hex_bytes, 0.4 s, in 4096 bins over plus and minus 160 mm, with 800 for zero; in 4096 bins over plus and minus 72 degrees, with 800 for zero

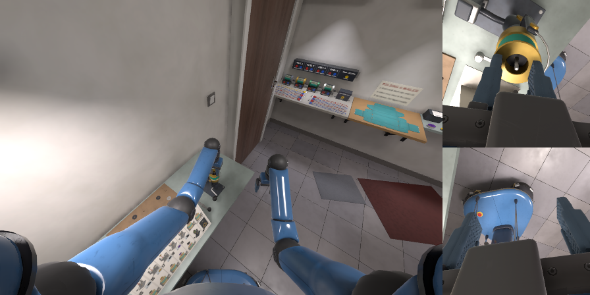R 235 728 392, 0 100 0, 100 0 -2, 94. L -43 747 511, 0 100 0, 95 0 -31, 34. Base. Camera 962, 0 72 69, 100 0 0

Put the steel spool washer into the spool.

8008008008008008000007DA7657028007FE7F2A28800800800
